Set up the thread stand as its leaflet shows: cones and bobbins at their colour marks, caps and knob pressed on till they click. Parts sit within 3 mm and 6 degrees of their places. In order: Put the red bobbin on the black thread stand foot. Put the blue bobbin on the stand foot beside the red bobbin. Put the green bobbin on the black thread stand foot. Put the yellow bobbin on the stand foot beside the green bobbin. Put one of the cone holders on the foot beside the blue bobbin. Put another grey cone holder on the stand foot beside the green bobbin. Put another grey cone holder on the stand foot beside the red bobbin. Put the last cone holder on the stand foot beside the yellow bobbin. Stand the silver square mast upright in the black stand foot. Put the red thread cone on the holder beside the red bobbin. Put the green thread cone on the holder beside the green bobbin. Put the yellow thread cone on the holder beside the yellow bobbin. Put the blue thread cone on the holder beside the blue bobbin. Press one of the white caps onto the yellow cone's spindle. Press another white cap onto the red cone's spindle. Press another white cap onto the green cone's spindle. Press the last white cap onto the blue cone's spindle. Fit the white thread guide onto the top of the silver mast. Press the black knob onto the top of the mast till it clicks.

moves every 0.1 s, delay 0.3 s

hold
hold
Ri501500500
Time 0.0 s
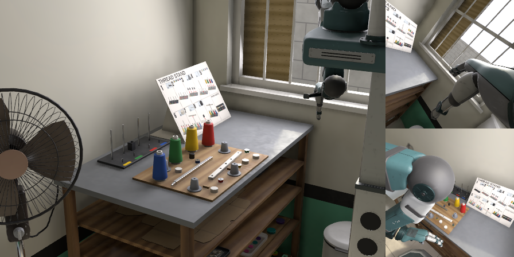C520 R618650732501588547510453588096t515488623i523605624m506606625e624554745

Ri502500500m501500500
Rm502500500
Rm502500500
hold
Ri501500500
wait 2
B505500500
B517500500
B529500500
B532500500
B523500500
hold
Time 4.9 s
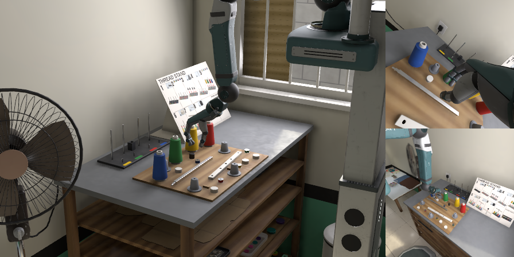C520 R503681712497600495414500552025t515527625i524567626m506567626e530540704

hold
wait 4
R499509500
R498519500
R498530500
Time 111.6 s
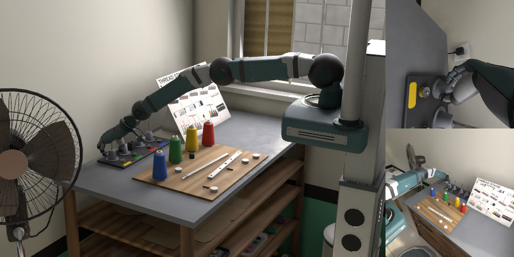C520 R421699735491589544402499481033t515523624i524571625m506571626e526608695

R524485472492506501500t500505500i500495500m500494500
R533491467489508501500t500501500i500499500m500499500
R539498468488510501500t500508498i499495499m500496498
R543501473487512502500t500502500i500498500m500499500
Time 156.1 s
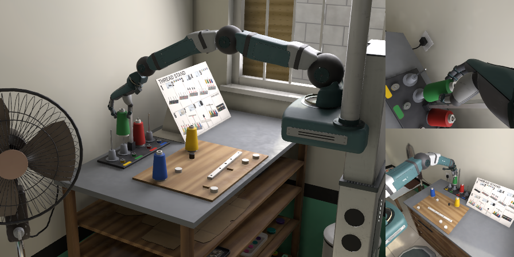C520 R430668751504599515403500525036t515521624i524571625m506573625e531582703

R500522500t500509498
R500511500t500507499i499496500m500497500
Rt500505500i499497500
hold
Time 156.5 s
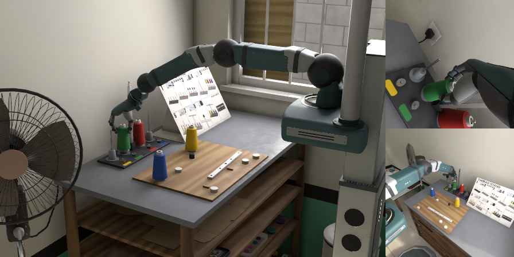C520 R430683751504599515403500525035t515522624i524571625m506573625e530594704

Rt501505499i500498499m500498499
Rt501504499m500499499
Rt500503499
Rt500502500i500499500m500499500
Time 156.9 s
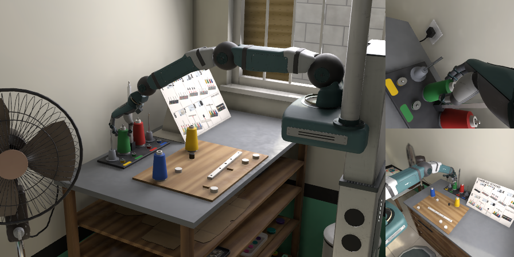C520 R430684751503599515403499525036t515521625i524571626m506573626e530596704

Rt500501500
Rt500499500i500501500m500501500
Rt500497500i500503500m500503500
Rt500495500i500505500m500505500
Rt500494500i500507500m500505500
Rt500496500
hold
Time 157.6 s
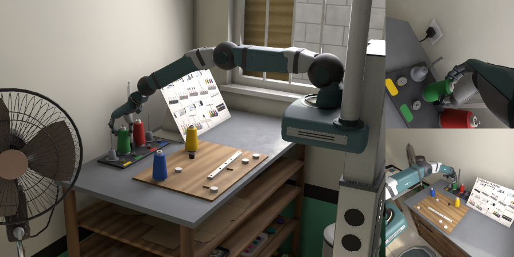C520 R430684751503599515403499525041t515518625i524574625m506576626e530596704

hold
hold
R500490500
R501479500
R506465498499501500500
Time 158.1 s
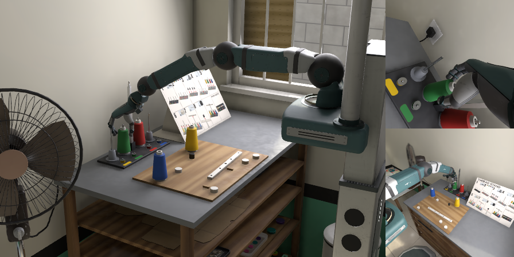C520 R430684751503599515403499525051t515514625i524580625m506580626e530596704

R514459496498503501500
R529468492496508503500
R543484489494512505500
R549495493493514505500
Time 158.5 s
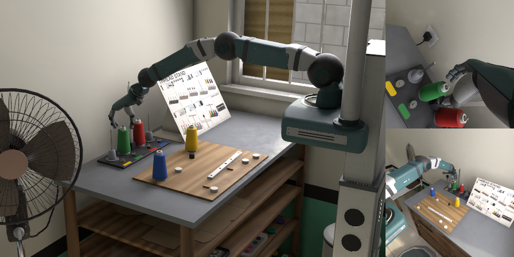C520 R432674751503599515404499526051t515514625i524580625m506580626e531588704

R549500501492515505500
R546503507492516505500
R545504511492516505500
R543503513493516505500
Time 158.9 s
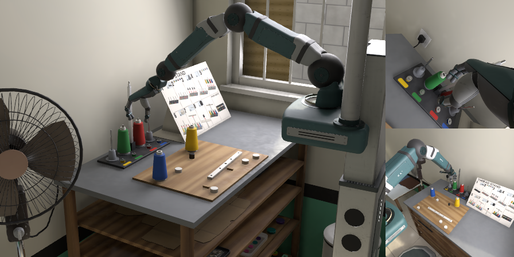C520 R449667747497600506410495543051t515514625i524580625m506580626e538563702

R542503514493516505500
R542503515493517505500
R541503516493517504500
R540503516493516504500
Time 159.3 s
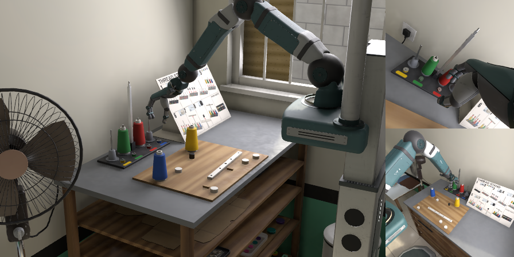C520 R468669751489599497423493564051t515514625i524580625m506580626e546554704

R540503516494516504500
R540504516494516505500
R538506515494516504500
R529509511495512503500
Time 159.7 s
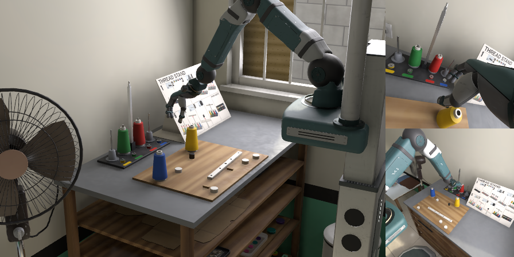C520 R485670757480598491442496581051t515514625i524580625m506580626e553549708

R519510508497507502500
R509507504499503501500
R503502502500501500500
hold
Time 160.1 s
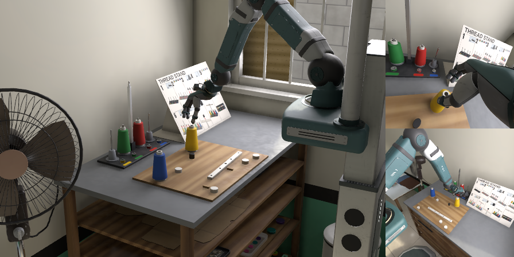C520 R498673761472595488460500591051t515514625i524580625m506580626e559547712

hold
hold
R501507500
R501515500
R501521501
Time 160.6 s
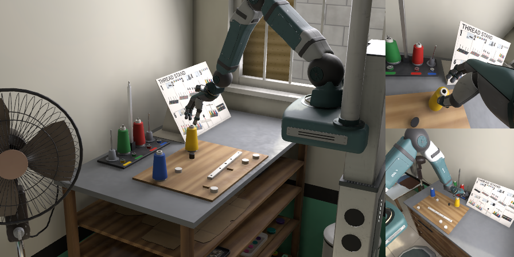C520 R499674762471595488461500592051t515514625i524580625m506580626e559548713

R501523501
R501521500
R501517500
R500510500
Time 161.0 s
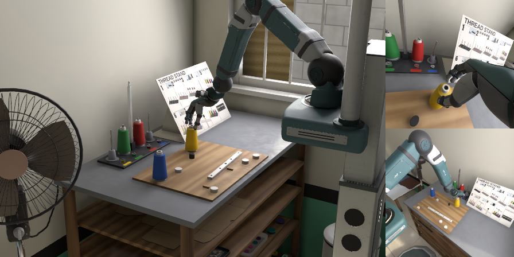C520 R500680762472595488461500592051t515514625i524580625m506580626e557551716

R500503501
hold
Rt500506500i499495500m500495500
hold
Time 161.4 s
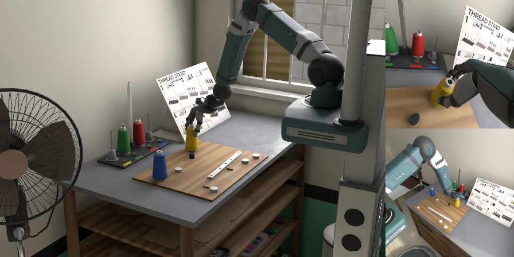C520 R500686763472595488461500592051t515514625i524580625m506580626e555557718

Rt500506500i500495500m500495500
Rt500501500i500499500m500499500
Rt501508499i500497500m500496499
Rt501519495i499492498m500491497
Rt502526493i499488498m500488496
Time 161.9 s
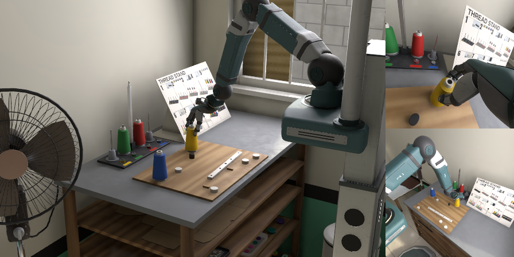C520 R500686763472595488461500592041t515519625i524575625m506575626e555557718

Rt501521494i499489498m500489497
Rt501519495
Rt501517496i499490498m500490497
Rt501514497i499491499m500492498
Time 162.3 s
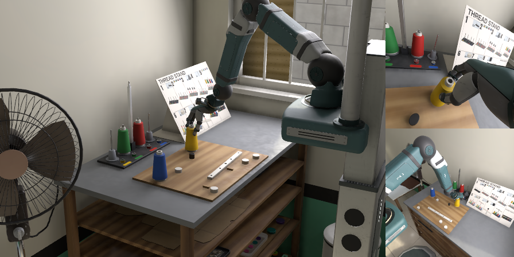C520 R500686763472595488461500592035t516523624i524574625m506573625e555557718

R499499499t500511498i499494499m500494499
R492496495500499500500t500509498i499495499m500495499
R483491490500496500500t500508499i499496499
R472484483500494500500t500507499m500496499
R463479476500492500500t500506499i500497500
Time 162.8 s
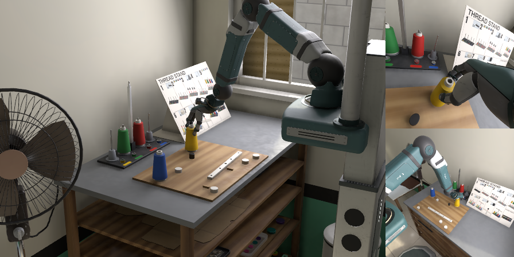C520 R500686762472595488461500592036t515522624i524573625m507573625e554557718

R458477474500491500500
R456477474500491500500t501507499
R455477475500491500500
R454477476500492500500t501506499m500497499
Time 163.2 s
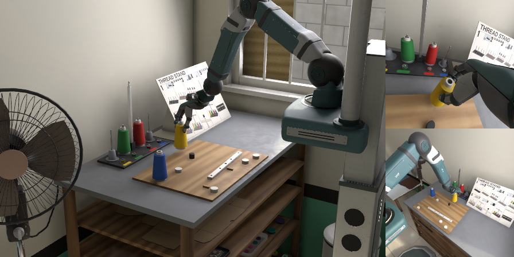C520 R487679754473595486452500588037t515521624i524573625m507573625e552554712

R452476479500493500500
R452476483500493500500t500505499i499498499
R451477486500494501500
R451477488500495501500t500506499
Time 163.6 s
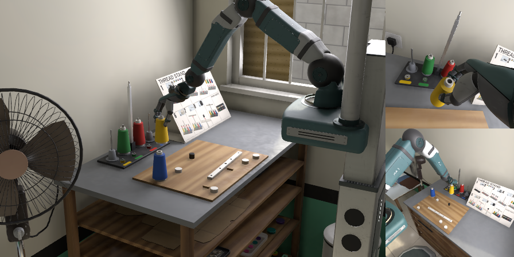C520 R468669744475595482441500581037t516521624i524573626m507573625e548552704

R450477491500495501500t500509498i500496499m500496499
R449477494500495500500t501513498i500494500m500494499
R450478495500496500500i500494499
R452480495500497501500i499493499m499493498
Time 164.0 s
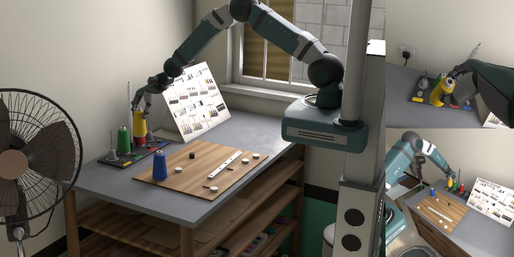C520 R447659739477595480434500576037t515521624i524574625m507573625e542555699

R463488497500497501500t501511498i499494499m499494498
R476497498t500508499i499496500m500496499
R488501499t500506499i500497500
Rt500505499m500498499
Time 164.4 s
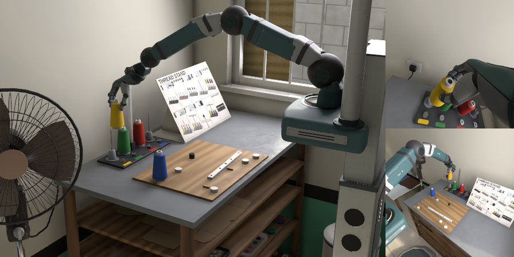C520 R426651737479595478430500572036t516522624i524573625m506572625e535565698

Rt500504499i500498499
Rm500499500
R500499500500500501500
Rt500508499i499497500m500497500
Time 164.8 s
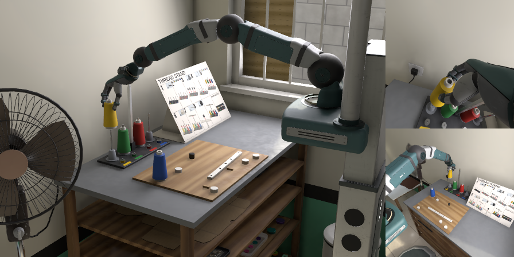C520 R422651737479595478429500571037t515521625i524573626m506573625e532572698

Rt501512498i499495499m500494498
Ri499494499
R500501501500499500500t501510498
R500503501502497499500t501509498i500495499m500495499
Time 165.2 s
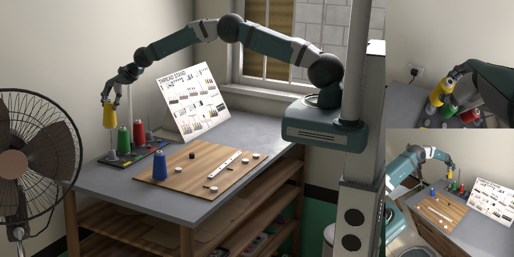C520 R421651736478595479429499571037t515521624i524574625m506573626e532572698

R500507501503496499500m500496499
R500518500503497499500
R500530500t500509499i499496500
R500540500
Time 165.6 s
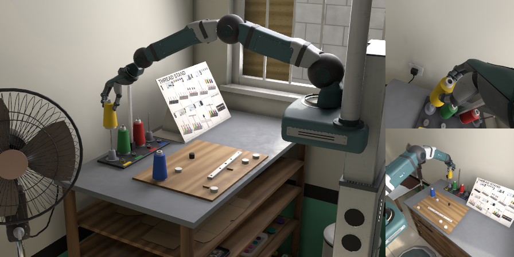C520 R421652737479596480428499569036t516521624i524573625m506572625e532572698

R500543500500500500500
R501545500t500508498
R500543500t500506499i500497499m500497499
R500536500t500505499i500498499
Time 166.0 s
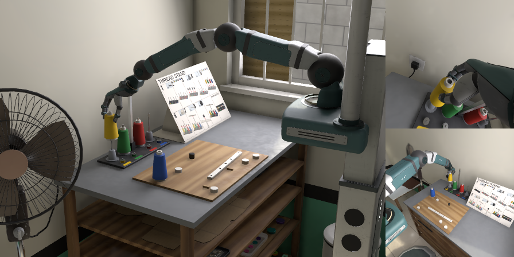C520 R422668737481596481426498567036t515521625i524573626m506572625e529583699

R500525500t500504500m500498500
R501513500t500507499i500497500m500497500
Rt500510498i499496499m500496499
Rt500509499
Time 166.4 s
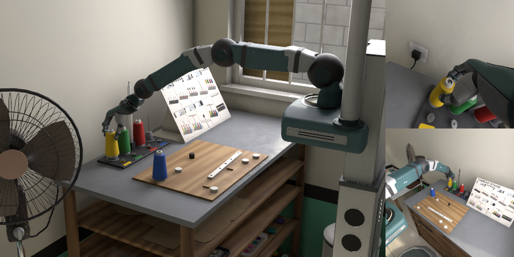C520 R421683737481596481426498567037t515521624i524573625m506573625e528593699

Rt500507499i499496500
Ri500496500
hold
R500501500t500505499i500497499m500498499
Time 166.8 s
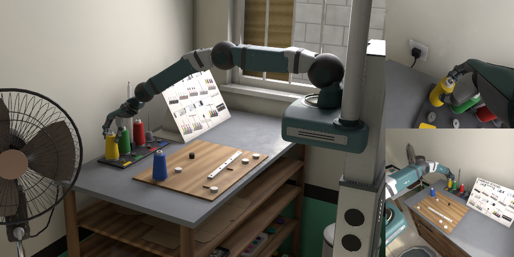C520 R422685737480596481426498567036t515521625i524574625m506573625e528595699

Rt500502500i500499500m500499500
Rt500499500i500501500m500501500
Rt500497500i499503500m500503500
Rt500495500i499505500m500505500
Rt500493500i500507500m500506500
Rt500495500i500503500m500504500
hold
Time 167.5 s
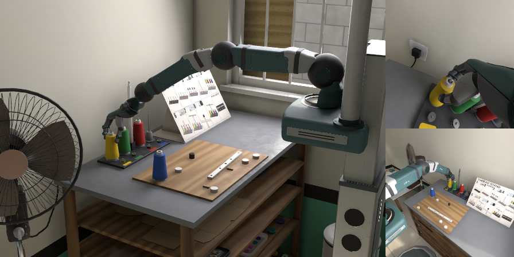C520 R422685737480596481426498567041t515519625i524576625m506575625e528595699

hold
hold
R500490500
R502479498
R508466493501499500500
